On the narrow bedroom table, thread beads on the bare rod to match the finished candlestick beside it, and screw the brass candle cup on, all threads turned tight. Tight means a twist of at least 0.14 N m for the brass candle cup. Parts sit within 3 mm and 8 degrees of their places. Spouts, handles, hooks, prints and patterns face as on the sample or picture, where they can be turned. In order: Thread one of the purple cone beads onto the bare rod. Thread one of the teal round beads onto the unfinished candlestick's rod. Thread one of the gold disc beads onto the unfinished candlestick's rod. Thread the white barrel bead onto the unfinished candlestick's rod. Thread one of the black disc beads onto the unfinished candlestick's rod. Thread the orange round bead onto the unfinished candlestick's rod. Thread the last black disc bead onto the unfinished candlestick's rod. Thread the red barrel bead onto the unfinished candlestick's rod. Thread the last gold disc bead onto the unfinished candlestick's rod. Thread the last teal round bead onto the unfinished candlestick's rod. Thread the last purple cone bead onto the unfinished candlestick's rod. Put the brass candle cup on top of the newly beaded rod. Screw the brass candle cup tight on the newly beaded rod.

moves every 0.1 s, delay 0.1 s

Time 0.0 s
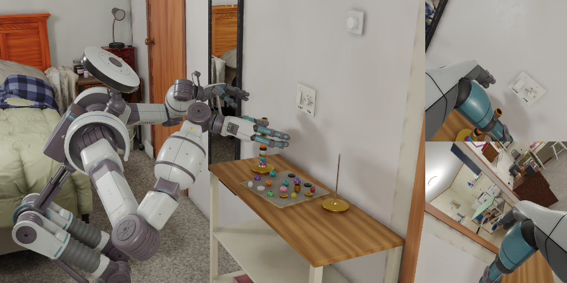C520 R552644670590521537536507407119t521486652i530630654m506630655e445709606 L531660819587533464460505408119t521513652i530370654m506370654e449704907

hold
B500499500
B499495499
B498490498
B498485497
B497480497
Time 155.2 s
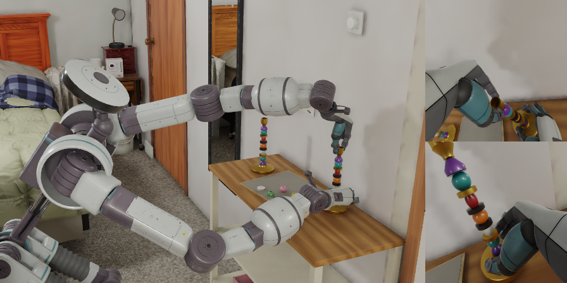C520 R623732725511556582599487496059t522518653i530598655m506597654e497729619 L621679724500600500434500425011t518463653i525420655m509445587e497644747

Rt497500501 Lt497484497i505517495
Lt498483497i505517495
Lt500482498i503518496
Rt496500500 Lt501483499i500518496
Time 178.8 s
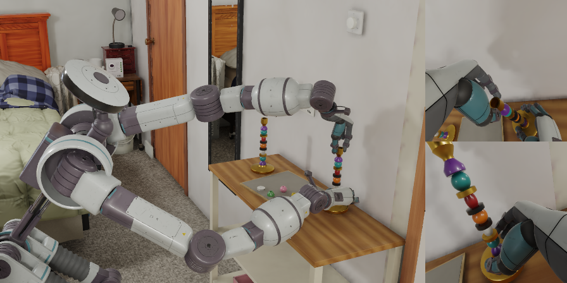C520 R623732725510556582599487496059t522518653i530598655m506598655e497729619 L621679723500600500434500425007t511461653i532423655m509445587e498644747

Lt502482499i501517496
Li498516496
Lt497499500i503501500
Lt495503500i504498500
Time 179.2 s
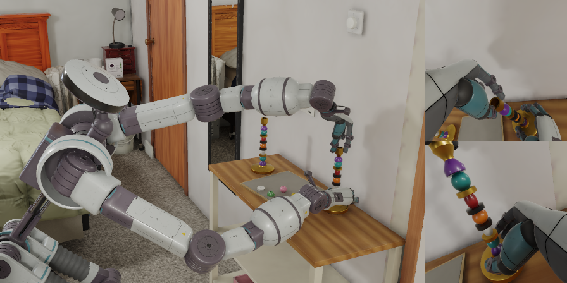C520 R623732725510556582599487496059t522518653i530598655m506598655e497729619 L621679723500600500433500425000t504455653i539429655m509445587e497644747

Lt498504500i503496500
Lt503507500i497493500
Lt511509500i489491500
Lt516510500i484492500
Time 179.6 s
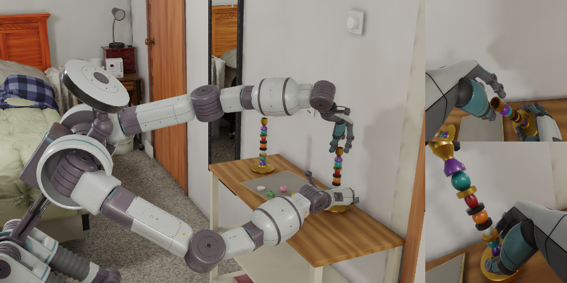C520 R623732725510556582599487496059t522518653i530598655m506598655e497729619 L621679724500600500434500425006t504461654i539423655m509445587e497644747

Lt515506499i487496499
Lt509498499i493503499
Lt504489498i498511498
Lt502485497i501515497
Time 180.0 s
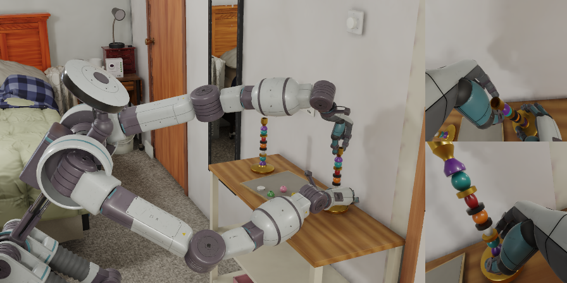C520 R623732725510556582599487496059t522518653i530598655m506598655e497729619 L621679724500600500434500425014t521466653i524419655m509445587e497644747

Lt499486497i502515496
Lt498486497i503515496
Lt497486497i504515496
Rt496502499 Lt497485497i505516496
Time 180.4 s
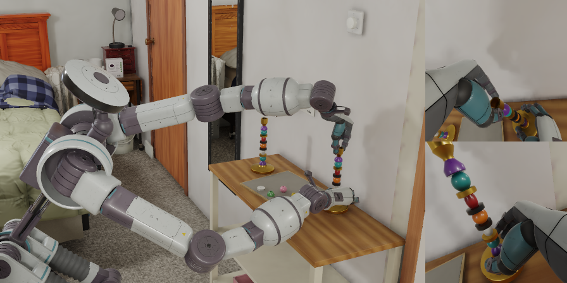C520 R623732725510556582599487496059t522518653i530598655m506598655e497729619 L621679724500600500434500425011t519463653i525420655m509445587e497644747

Lt497484497i505516496
Lt497483497i504517495
Lt499482498i503517496
Lt501482498i501517496
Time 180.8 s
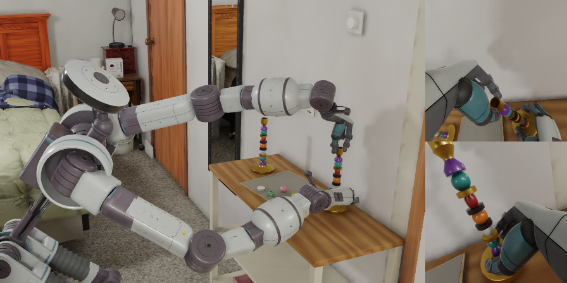C520 R623732725511556582599487496059t522518653i530598655m506598655e497729619 L621679723500600500434500425006t509460653i533424655m509445587e497644747

Li499517496
Lt497498500i503503499
Lt496502500i505499499
Rm500499499 Lt496503500
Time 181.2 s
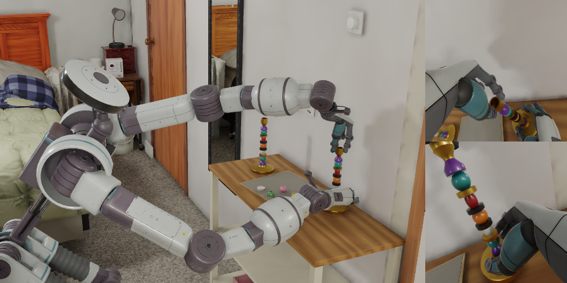C520 R623732725511556582599487496059t522518653i530598655m506598655e497729619 L621679723500600500434500425000t503456653i539428655m509445587e497644747

L501502501t501505500i500495500
Lt508508500i492492500
Rt495502500 Lt515510500i486490500
Lt516508500i485493500
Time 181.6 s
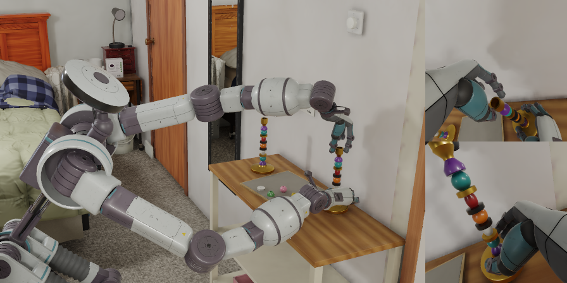C520 R623732725510556582599488496059t522518653i530598655m506598654e497729619 L621680724500600500434500425010t507463653i536421654m509445587e497644747

Rm499498500 Lt511501500i490500500
Lt506492499i496508499
Lt503485497i500515497
Rm500498501 Lt499486497i502516497
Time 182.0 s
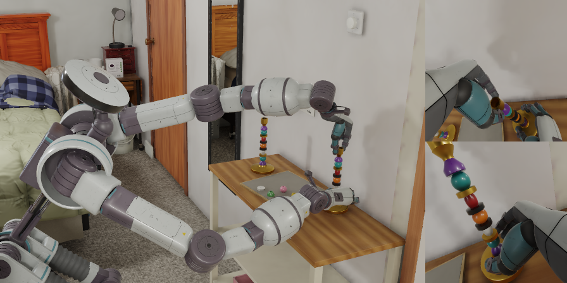C520 R623732725510556582599488496059t522518653i530598655m506598654e497729619 L621679724500600500434500425012t521464653i524419655m509445587e498644747

hold
Lt498486497i504515496
Rt495502500 Lt497485497i504515496
Rm499499500 Lt497484497i505516495
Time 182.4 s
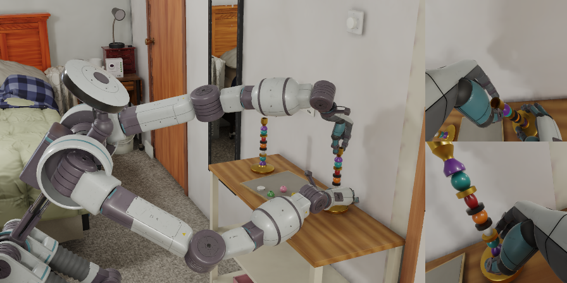C520 R623732725511556582599487496059t522518653i530598655m506597655e497729619 L621679724500600500434500425010t518463653i526421655m509445587e498644747

Lt498483497i505516495
Lt499483497i504517495
Lt500482498i502517496
Lt502483498i500517496
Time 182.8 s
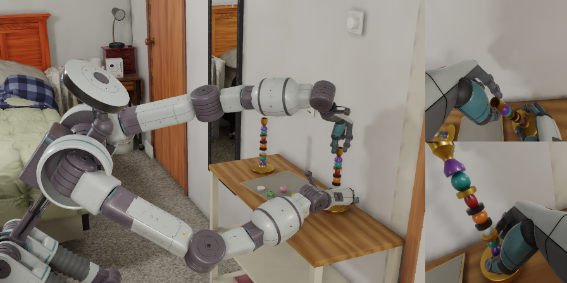C520 R623732725510556582599487496059t522518654i530598655m506597655e497729619 L621679723500600500434500425004t509459653i535424655m509445587e497644747

Rm499499499 Lt496497500i503504500
Lt496500500i503501500
Lt495502500i504498500
Lt498503500i501497500
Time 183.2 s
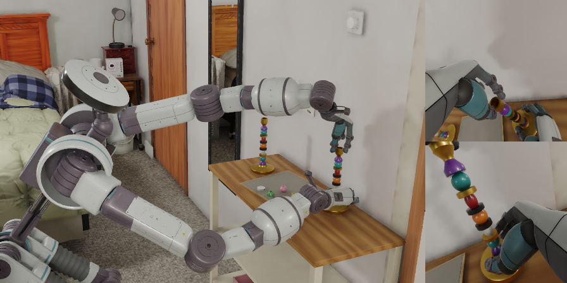C520 R623732725510556582599487496059t522519654i530598655m505598654e497729619 L621679724500600500434500425001t502457653i541427655m509445587e497644747

Rt496501499 Lt505507500i496493500
Lt513510500i488491500
Lt517509500i484492500
Rm500499500 Lt513504499i487497499
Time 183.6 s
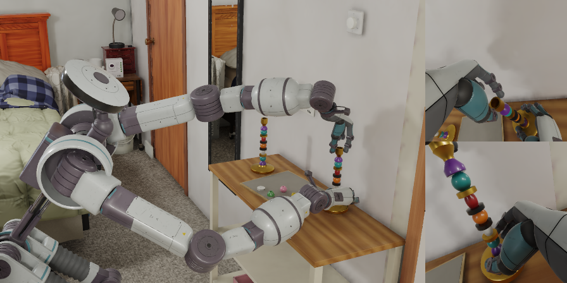C520 R623732725510556582599487496059t522518653i530598655m505598654e497729619 L621680724500600500434500425015t514466654i530418655m509445587e497644747

Lt508496499i494505499
Lt504488498i499512498
Lt502485498i501515497
Lt498486497i502515496
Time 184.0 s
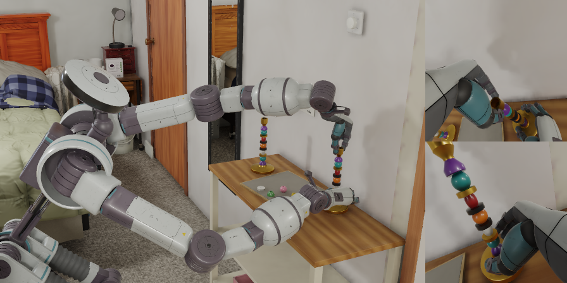C520 R623732725510556582599487496059t522518653i530598655m506598654e497729619 L621679724500600500434500425012t521464653i523420655m509445587e497644747

Li504515496
Rm500498501 Lt497486497
Lt497485497i505516496
Lt497484497i505517495
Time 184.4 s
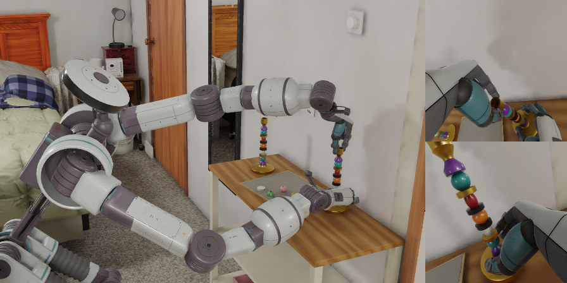C520 R623732725510556582599487496059t522518653i530598655m506597655e497729619 L621679724500600500434500425010t517463653i526420655m509445587e497644747

Rm499499500 Lt498483497i505517495
Rt495502500 L501502500t499482498i503518496
Lt501482498i501518496
Lt503483498
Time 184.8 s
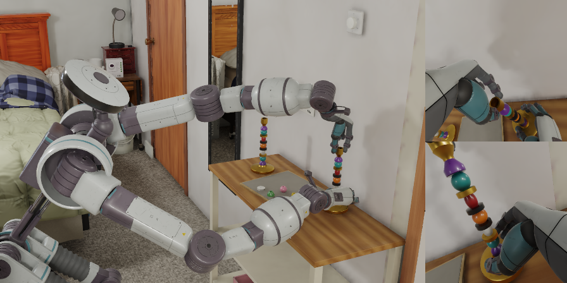C520 R623732725511556582599487496059t522518653i530598655m506597655e497729619 L621679723500600500434500425002t507458654i537426656m509445587e497644747

Lt496498500i503502499
Rm499499500 Lt495502500i504499499
Lt496503500i503498500
Lt501506500i498495500
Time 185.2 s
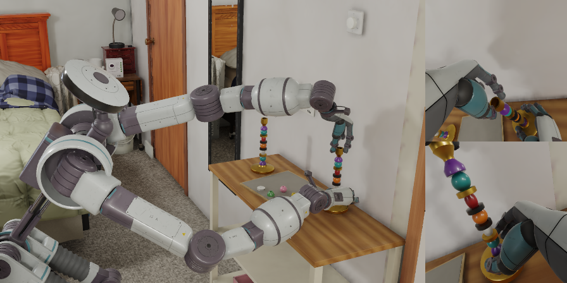C520 R623732725510556582599487496059t522518653i530598655m506597655e497729619 L621680724500600500434500425002t502458654i542427655m509445587e498644747

Lt510509500i491491500
Lt516509500i485491500
Lt515507500i485494500
Lt509500499i491501499
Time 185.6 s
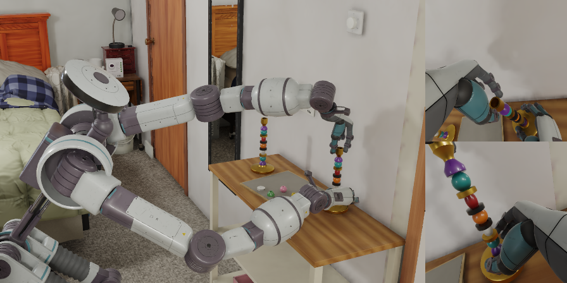C520 R623732725510556582599487496059t522518653i530598655m506597655e497729619 L621680724500600500434500425015t514466654i529417655m509445587e498644747

Rm500500499 Lt505491498i498510498
Lt503485497i501515497
Lt499486497i502516497
Rt495501499
